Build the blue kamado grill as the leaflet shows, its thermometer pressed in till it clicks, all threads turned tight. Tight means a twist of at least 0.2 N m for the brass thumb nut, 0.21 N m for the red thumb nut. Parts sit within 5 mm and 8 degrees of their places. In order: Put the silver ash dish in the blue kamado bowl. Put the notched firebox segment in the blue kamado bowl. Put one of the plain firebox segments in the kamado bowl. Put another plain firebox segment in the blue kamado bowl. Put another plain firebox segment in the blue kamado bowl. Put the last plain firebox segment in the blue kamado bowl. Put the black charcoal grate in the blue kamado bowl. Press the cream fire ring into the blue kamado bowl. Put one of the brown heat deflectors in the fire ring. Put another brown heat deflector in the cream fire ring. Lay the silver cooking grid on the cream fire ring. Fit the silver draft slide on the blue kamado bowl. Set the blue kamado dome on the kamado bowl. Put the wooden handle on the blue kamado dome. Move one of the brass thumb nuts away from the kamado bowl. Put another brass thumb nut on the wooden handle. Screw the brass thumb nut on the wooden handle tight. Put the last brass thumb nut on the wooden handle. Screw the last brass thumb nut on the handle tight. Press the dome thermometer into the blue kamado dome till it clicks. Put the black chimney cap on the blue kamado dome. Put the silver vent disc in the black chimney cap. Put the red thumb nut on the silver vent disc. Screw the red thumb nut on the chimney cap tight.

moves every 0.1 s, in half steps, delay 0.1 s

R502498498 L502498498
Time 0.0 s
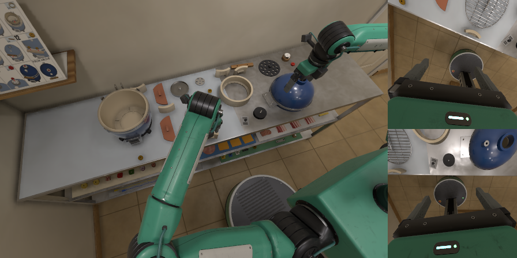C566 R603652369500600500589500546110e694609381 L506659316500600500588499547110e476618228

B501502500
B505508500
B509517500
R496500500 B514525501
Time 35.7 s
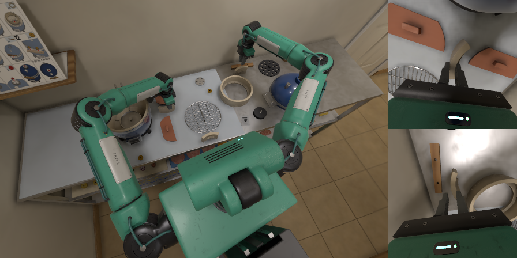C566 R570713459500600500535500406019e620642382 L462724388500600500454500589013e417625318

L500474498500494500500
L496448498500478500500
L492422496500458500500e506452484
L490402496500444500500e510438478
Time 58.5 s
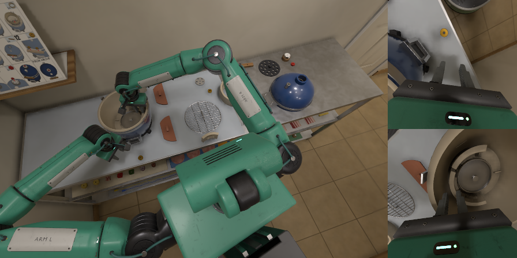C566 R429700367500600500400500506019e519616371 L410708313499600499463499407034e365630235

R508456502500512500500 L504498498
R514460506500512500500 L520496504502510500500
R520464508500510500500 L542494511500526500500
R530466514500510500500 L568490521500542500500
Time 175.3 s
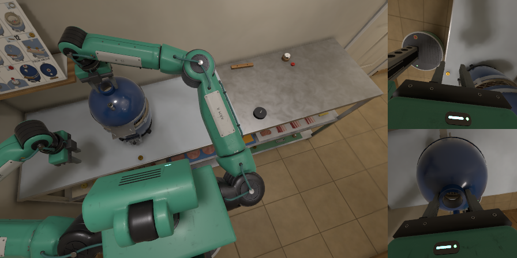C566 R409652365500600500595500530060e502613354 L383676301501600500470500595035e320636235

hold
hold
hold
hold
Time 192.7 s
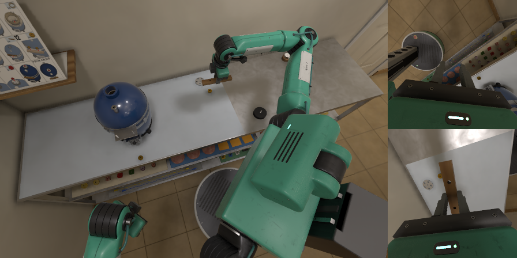C566 R524680398498599511522512403023e612640420 L449675248500600500415500553035e444636156

R439452425496498500500
R435460427e402450499
R431466429496498500500e400450491
R427470433e398458487
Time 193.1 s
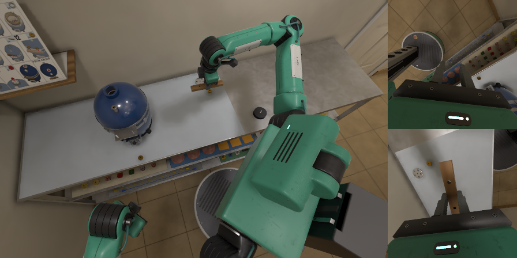C566 R510670382498600509522510403023e591630422 L449675248500600500415500553035e444636156

R421476437498498500500e396464481
R415484439498498500500e396468477
R413490441e396474471
R409494445496498502500e400482467
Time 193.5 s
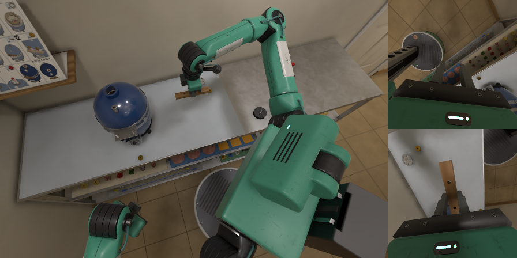C566 R493665368499600508524508403023e569621417 L449676248500600500415500553035e444636156

R407496447496498502500e401486461
R407498447
R407498447498498500500
R407498447
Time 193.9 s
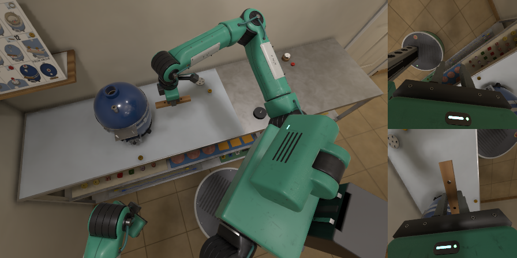C566 R472664356499600506525506403023e547617409 L449676248500600500415500553035e444636156

R407498449498498502500
R405498449496498502500
R407498449
R411498451498498502500
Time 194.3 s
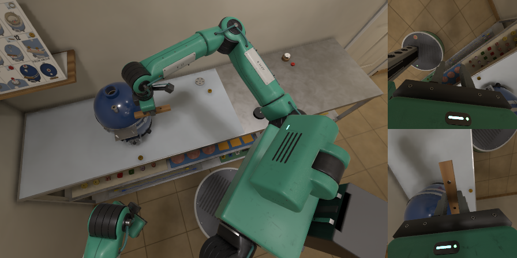C566 R451664345499600504526504404023e528617397 L449676248500600500415500553035e444636156

R415500455498498502500e429504429
R423502461498498500500
R434508467
R438532469498498502500
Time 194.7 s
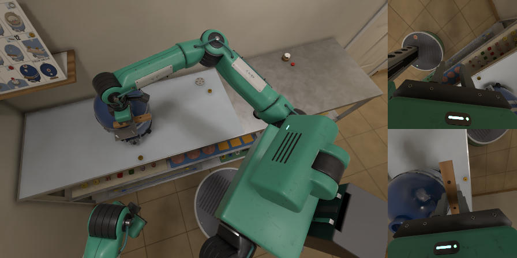C566 R433665334500600502527502404023e512618382 L448676248500600500415500553035e444636156

R442554471498498502500
R466554482498498500500
R490540496
R504520504
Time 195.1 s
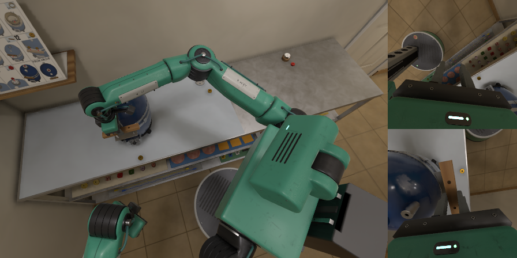C566 R421674328500600501529501404023e503624372 L448676248501600500415500553035e444636156

hold
hold
hold
hold
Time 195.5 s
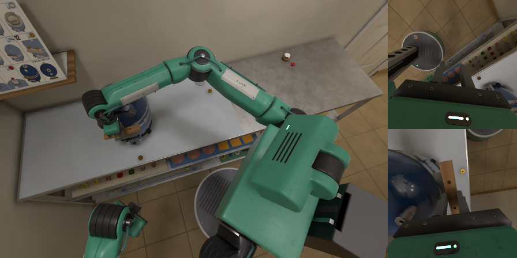C566 R421677328500600501529501404023e503626373 L449676248500600500415500553035e444636156

hold
R504498502
R506498504
hold
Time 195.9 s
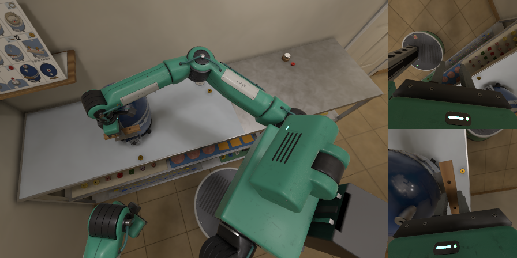C566 R421677328500600501529501404023e503626373 L449676248500600500415500553035e444636156

hold
hold
R502502502512500506500
R500506504522502510500
R500504502518502506500
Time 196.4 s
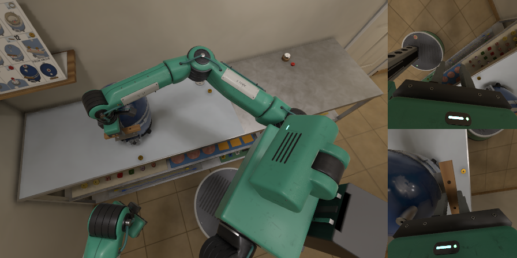C566 R421677329499600501529502404023e503625373 L449676248500600500415500553035e444636156

R502500502
hold
hold
hold
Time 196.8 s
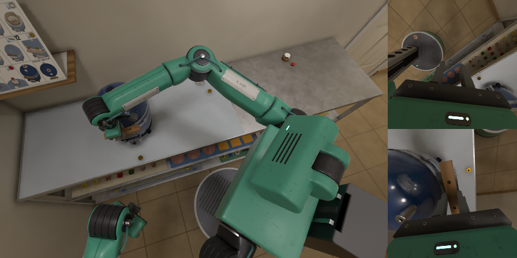C566 R421678329496599512528512405023e503624371 L448676247500600500415500553035e444636156

R504502500
R502506500
R502508500
R502508500
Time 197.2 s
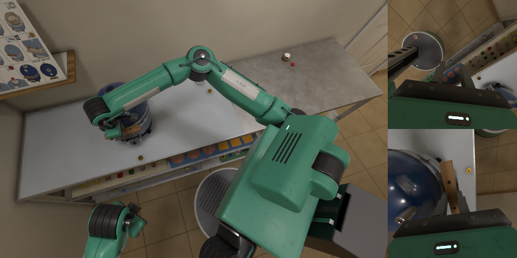C566 R421679329496599512528512405023e503624371 L449676248500600500415500553035e444636156

R504508500
R504508500
R502508502
R502508502
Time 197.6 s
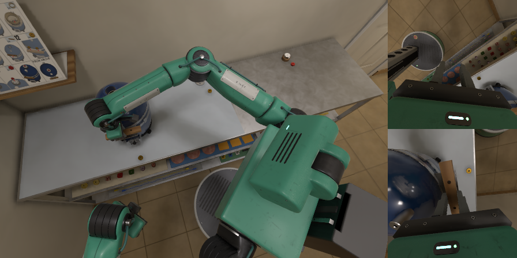C566 R421681329496599512528512405023e503625372 L449676248500600500415500553035e444636156

R504508500
R504508500
R504508500
R502510502
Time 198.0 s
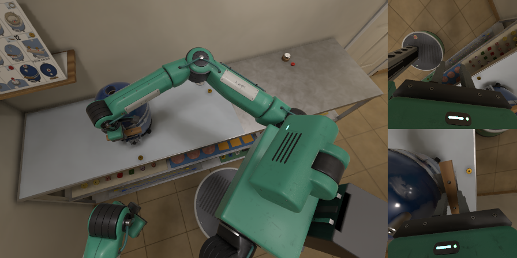C566 R421683329496599512528512405023e502626372 L449676248500600500415500553035e444636156

R502510502
R502508500
R504506500
R504506500
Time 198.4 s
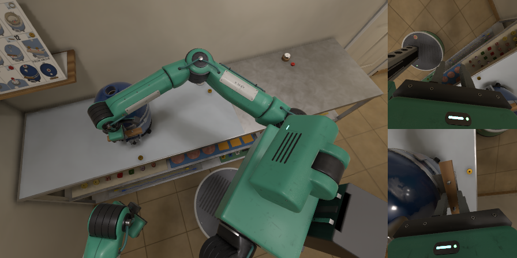C566 R420686330496599512528512405023e502627372 L449676248500600500415500553035e444636156

R502504502
hold
R502502500
hold
R502498502
hold
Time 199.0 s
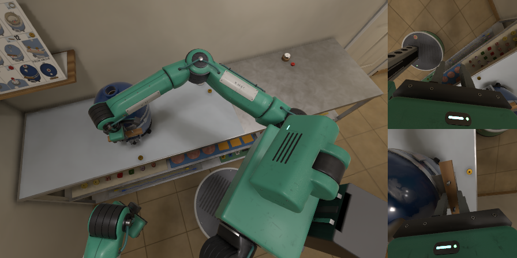C566 R420687330496599511528512405023e502628372 L449676248500600500415500553035e444636156

hold
R504498500
R504498500500500500517 L504498500500500500511
hold
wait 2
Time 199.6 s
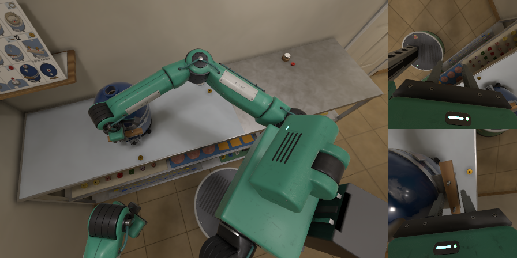C566 R421687330496599512528512405040e502628372 L449676248501600500415500553046e444636156

hold
R504486500
R504470498
R506446496500494502500
R508428496500486500500
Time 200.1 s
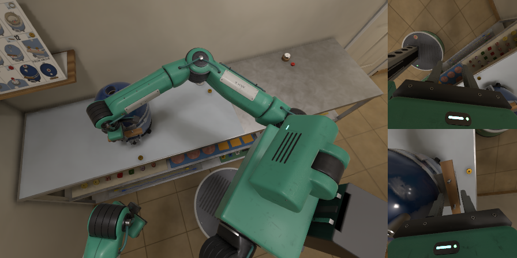C566 R421684329496599511528512405040e502626372 L449676248501600500415500553046e444636156

R532436510498472500500
R564458525498460500500 L502498504
R591480539498454500500 L500502524498512502500
R603492543498452498500 L495506546496526502500
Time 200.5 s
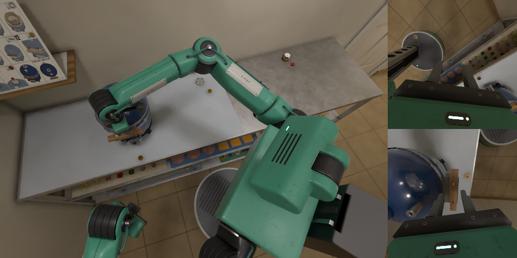C566 R427672331494599510545512412040e508621378 L448676247501600500415500553046e443636156

R605500545498450496500 L487522570496542504500
R607502545498450496500 L479540586496552504500
R607502545498450496500 L475554590496556504500
R605504547500452496500 L475560588496556506500e453498595
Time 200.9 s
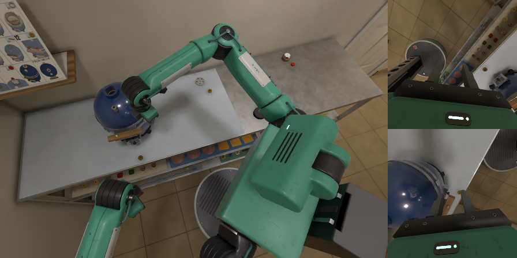C566 R451671341492600505577510437040e524622396 L445682264498600497438501578046e434632170

R601508549500452498500e587518563 L477564586498556508500e459504593
R597514553500450498500e589524559 L477566586500556506500e465512592
R589522559500450496500e589534555 L475566588500556506500
R581530563500452496500e589540549 L473568588500556508500
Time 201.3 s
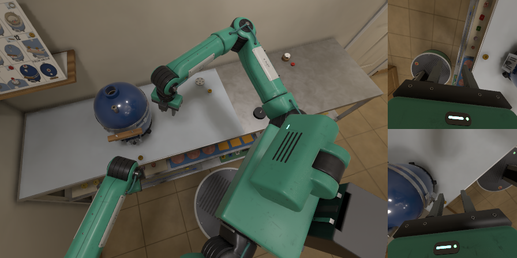C566 R472674352491600502595509469040e543625410 L439697282492600497474501597046e425632190

R573538567500452496500e589544543 L473568590500558508500
R567544571500450496500e588548537 L473568590500558508500
R561550575500450496500e584550529 L475566588502556508500
R555554579502452496500e584544523 L475564588504556506500
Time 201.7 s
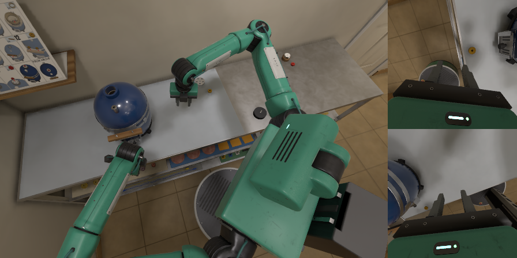C566 R487682367493600499600507505040e563634420 L433712302487599501517501599046e421638209

R551556581502452496500e582540517 L479552568504544506500
R551558581502452496500e578538511 L487534544502530504500
R551556579502450498500 L494514522502516502500
R551556579502450498500 L498504506
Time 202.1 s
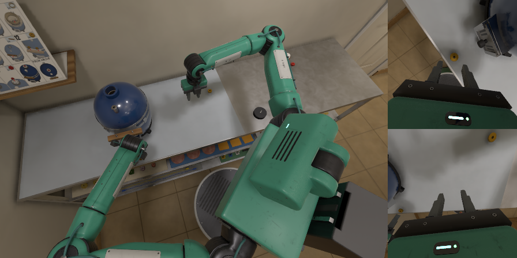C566 R497695385496600498592504540040e582643424 L430721315485599507544501590046e419644222

R551558581502452498500
R549558581504452498500
R549556581504450498500
R549556581504450498500
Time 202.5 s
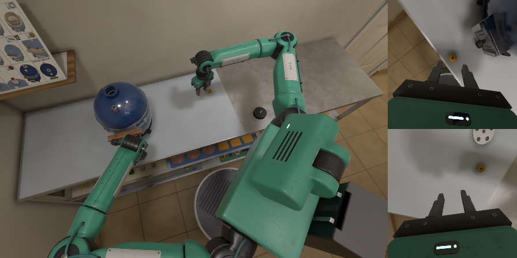C566 R508708402498600498571503570040e599650424 L430722315485599508545500589046e419644222

R549558581504450498500e550512493
R549556577502452500500e544508491
R539542561502462500500
R525528540502474500500
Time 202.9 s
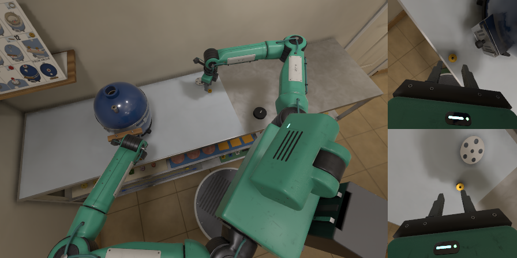C566 R519721420499600499543501590040e610653422 L430722315485599508545500589046e419644222

R512512518502486500500
R504502504
R500496498502500500500
hold
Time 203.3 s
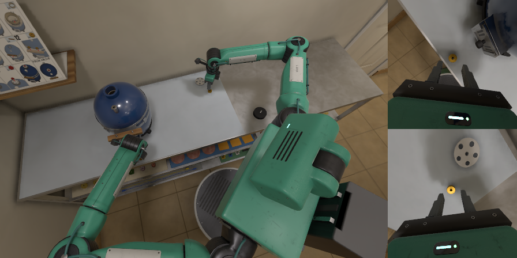C566 R521723424499600499534501594040e614654421 L430722315485599508545500589046e419644222

hold
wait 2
R498496494 L498498494
hold
R498498494
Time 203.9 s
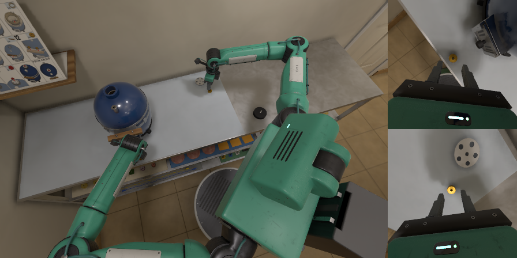C566 R521723423499600500535500594040e613654421 L429722315485599508545500589046e419644222

hold
hold
L498518502
L494538504
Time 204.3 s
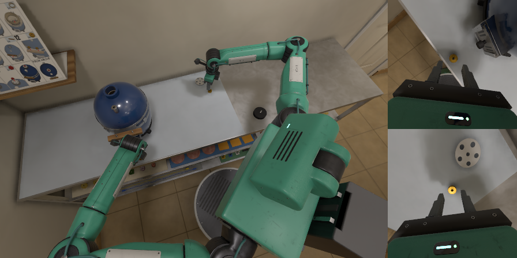C566 R520723423500600500535500594040e613654421 L429722315485599508545500589046e419644222

L492550504
L492550504
L494538502
L496522500
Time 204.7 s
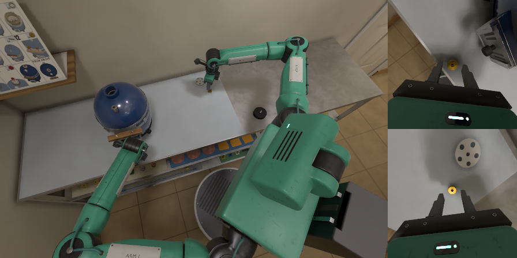C566 R520723423500600500535500594040e613654421 L427732317485599507545500589046e419650224

L498508500
L502502498
hold
hold
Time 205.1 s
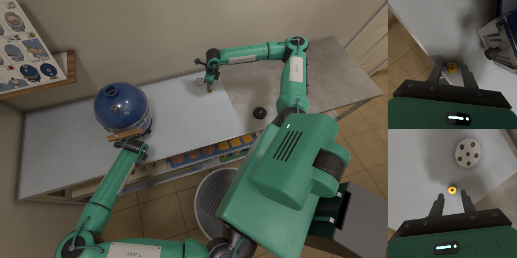C566 R520723423499600500535500594040e613654421 L427735317485599508545500589046e419651225

L500498498500500500460
L500498498500500500460
L502498498500500500460
L502498498500500500475
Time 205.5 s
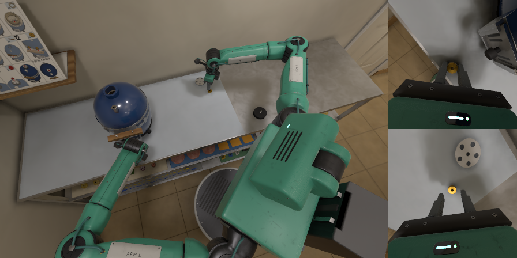C566 R520723423500600500535500594040e613654421 L427735317485599507545500589025e419651225

L502496496
L502484492
L506470486
L522458470
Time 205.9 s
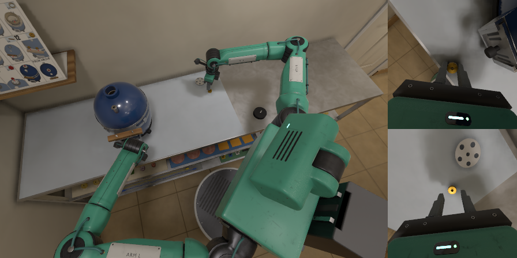C566 R520723423500600500535500594040e613654421 L427733316485599507545500589024e419651224

L539452461
L550464487
L554480525500500500500
L559492555e505496576
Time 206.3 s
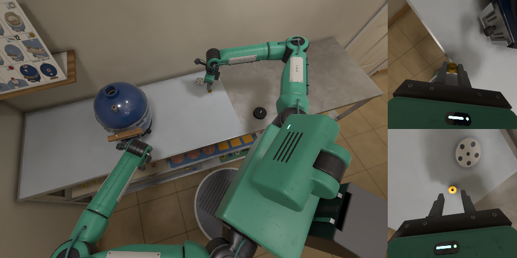C566 R520723423499600500535500594040e613654421 L434725311485599508545500589024e419646220

L561496569e509494590
L563496575
L565498575502500500500
L567500573
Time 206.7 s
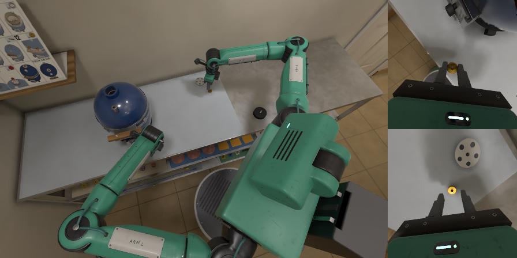C566 R520723423500600500535500594040e613654421 L449724328485599507545501589024e421645238

L567504571
L579510575
L589516577
L573514557
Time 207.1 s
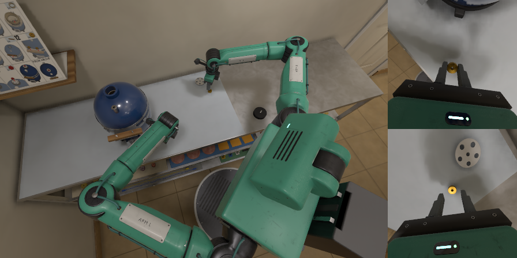C566 R520723423500600500535500594040e613654421 L465726344485599507545500589024e427648258

L544508531
L518502510
hold
hold
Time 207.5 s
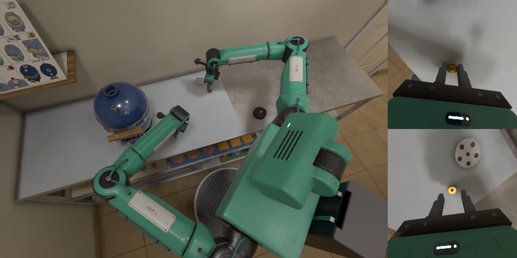C566 R520723423500600500535500594040e613654421 L473728350485599507545500589024e433651270

hold
L500512498
L500528498
L500534498
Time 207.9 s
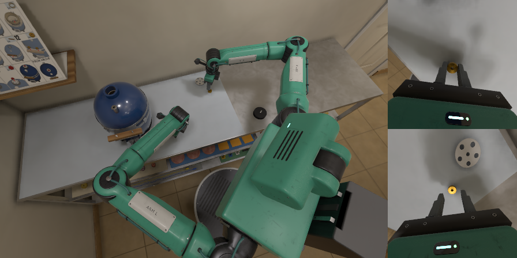C566 R520723423499600500535500594040e613654421 L473730351485599508545500589024e433651270

L500528498
L502516498
hold
hold
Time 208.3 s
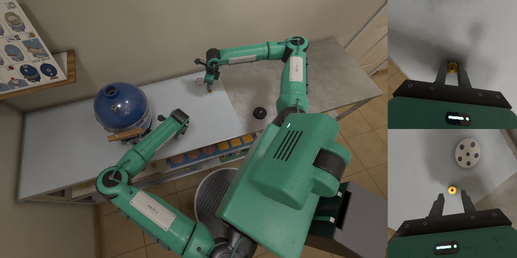C566 R520723423500600500535500594040e613654421 L473735351485599508545500589024e433655271

L502502496
R500500498500500500506
R504514496
R506532494
R506544494
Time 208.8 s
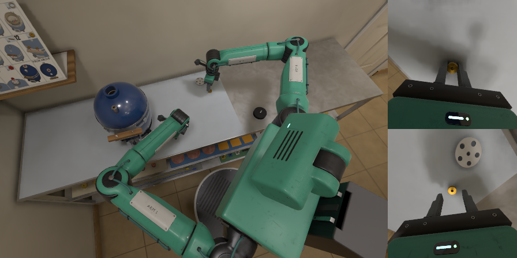C566 R521726423499600500535500594046e613655421 L473735351484598508545500589024e433655271

R504546496
R502534498
R500520498
R500508498
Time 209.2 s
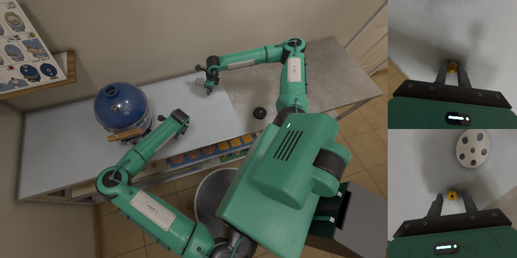C566 R521734423500600500535500594046e612657421 L473735351484598508545500589024e433655271

hold
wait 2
L500498498
hold
hold
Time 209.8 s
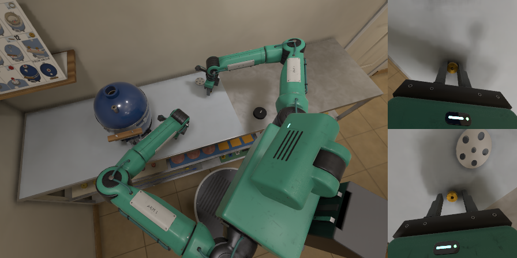C566 R521735423500600500535500594046e612657421 L473735351484598508545500589024e433655271

hold
R502498496500500500460 L502498498500500500522
R502498496500500500460
R500498498500500500462
hold
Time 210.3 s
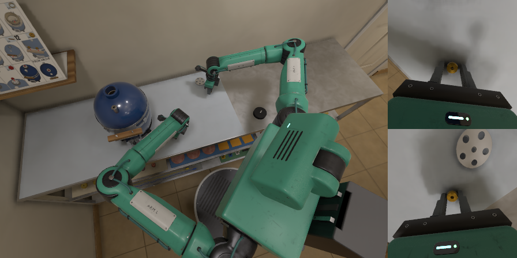C566 R522735422500600500535500594023e612657421 L473735351485599507545500589046e433655271

hold
R500488494 L500488496
R496472490 L500474496
R484454468500496500500 L504452488
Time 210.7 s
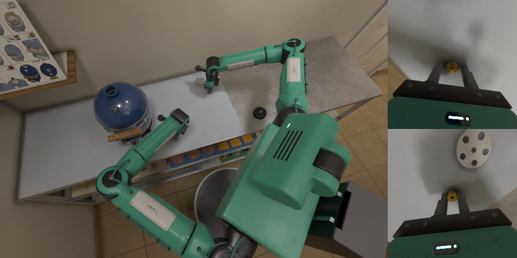C566 R521735422500600500535501594023e612657421 L473735351485599507545500589046e433654271

R467440440500492500500 L508432476500500498500
R457434423502490500500 L509420458498500496500
R455434417500488500500 L511418442498500494500
R457432419500488500500 L505430428496500492500
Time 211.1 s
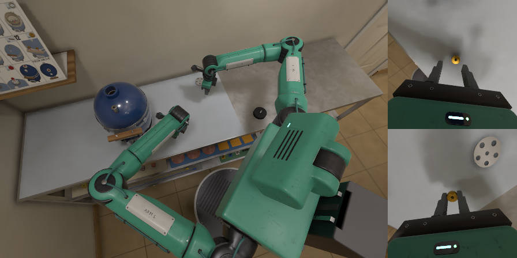C566 R515723412499600500530500595023e607655422 L475721346486599507545500589046e431647266

R457432419500490500500 L497448418496500492500
R455434419500490500500 L487468414496500492500
R455434419498490498500e424470505 L481480412496500494500
R455434419500490500500e420466501 L477490408496500494500
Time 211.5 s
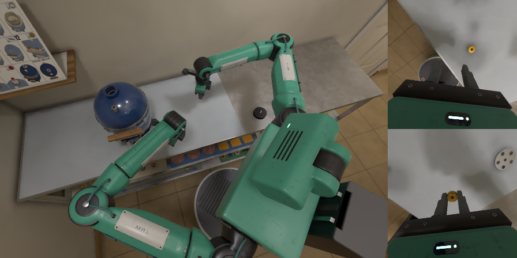C566 R506709395499600500522500597023e594652424 L474710330491600505545500589046e425641252

R457432419500490500500e418466497 L473496404496500492500
R457434419500490500500e416468493 L471498398496500492500
R455434419500488500500e410468487 L469500398496500492500
R453436421500488500500e408466481 L475500416496500494500
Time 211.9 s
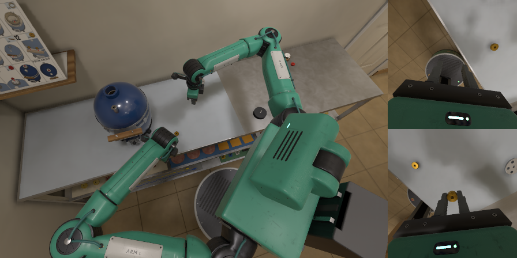C566 R496695378500600500515500599023e577645424 L468708310497600502545499589046e420641230

R451438423500490500500e410464477 L483500444
R447446427500490500500e412466473 L494500472
R441452431498490500500e408472465 L500500490498500500500
R433460437498490500500e409476461
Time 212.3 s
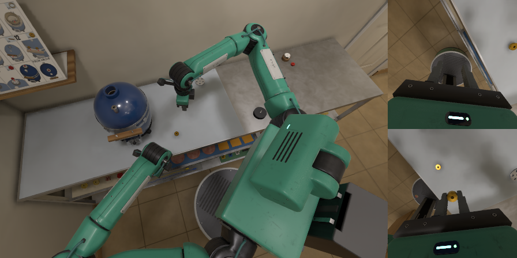C566 R486684363500600500508500600023e557637419 L464709297500600501545499589046e420642216

R427468441500490500500e409478455
R419476443500490502500e411484451
R413484447500490502500e413490447
R407490453500490502500e415496443
